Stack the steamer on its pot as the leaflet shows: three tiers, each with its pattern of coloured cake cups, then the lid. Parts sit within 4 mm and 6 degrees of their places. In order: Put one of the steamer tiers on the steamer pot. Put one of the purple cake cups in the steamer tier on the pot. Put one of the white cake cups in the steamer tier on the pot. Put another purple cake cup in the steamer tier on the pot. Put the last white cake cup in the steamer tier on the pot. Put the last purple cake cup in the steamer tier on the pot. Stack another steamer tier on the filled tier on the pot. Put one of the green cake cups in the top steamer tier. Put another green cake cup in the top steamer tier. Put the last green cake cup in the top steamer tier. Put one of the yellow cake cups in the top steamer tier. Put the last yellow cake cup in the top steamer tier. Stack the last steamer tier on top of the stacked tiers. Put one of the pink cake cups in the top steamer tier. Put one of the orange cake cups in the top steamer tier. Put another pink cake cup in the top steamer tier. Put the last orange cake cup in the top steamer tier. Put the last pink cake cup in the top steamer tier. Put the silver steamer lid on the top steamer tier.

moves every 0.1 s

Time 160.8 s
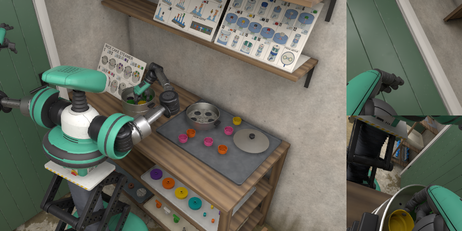C540 R453773611500600500411500454027t516517624i516573625m507545563r490543556l478542551e495726546 L306670600509563577520575437096t515512623i521394624m504394625r487393622l472396602e277736564

hold
hold
R500500500
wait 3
R500500500
Rt500514498
hold
hold
Rt500510499i501490499
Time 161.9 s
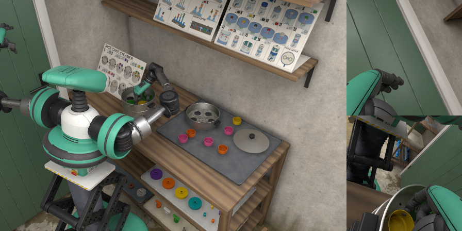C540 R453773611500600500411500454027t516517624i516573625m507545563r490543556l478542551e495726546 L306671600509563577520575437096t515512623i521394624m504394625r487393622l472396602e277736564

Rt500503500i500497500
Rt500499500i500501500
Rt500499500
Rt500498500i500501500
Rt500498500i500502500
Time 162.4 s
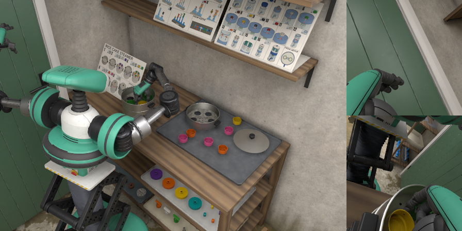C540 R453773611500600500411500454031t516514625i515576625m507545563r490543556l478542551e495726546 L306671600509563577520575437096t515512623i521394624m504394625r487393622l472396602e277736564

Rt500495500i500506500m500499502r500499502l500499501
Rt499496500i500506500m500499506r500498504l500498504
Rt499498500r500499503l501497504
Rm500500506r500499506l501499505
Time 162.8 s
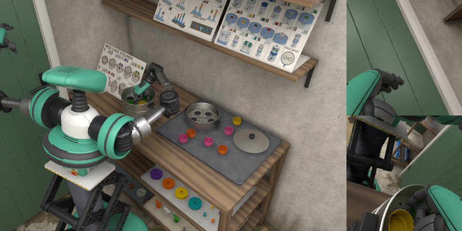C540 R453773611500600500411500454037t515511625i515582625m507544568r490541560l478539555e495726546 L306671600509563577520575437096t515512623i521394624m504394625r487393622l472396602e277736564

R500497500m500500506
R500488500r500499504l500500503
R501477500500501500500r500500502
R503470500500504500500r500500502l500500502
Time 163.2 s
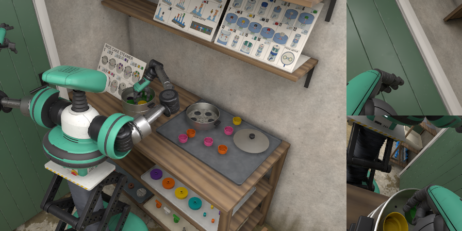C540 R453767611500600500411500455037t515511624i515582625m507544574r490540565l478539558e495724546 L306671600509563577520575437096t515512623i521394624m504394625r487393622l472396602e277736564

R507469500499509500500t500498500i500503500
R512473501498514500500l501500501e506486490
R517480500498518499500t500498500
R520485500498520499500
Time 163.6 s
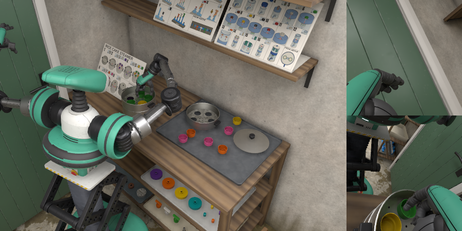C540 R459757611501600498403500475040t515509625i515585625m507544574r490540566l479539559e498719542 L306671600509563577520575437096t515512623i521394624m504394625r487393622l472396602e277736564

R521487500498520500500
R522488501498519501500
R522490500498519500500
R523491500497520500500
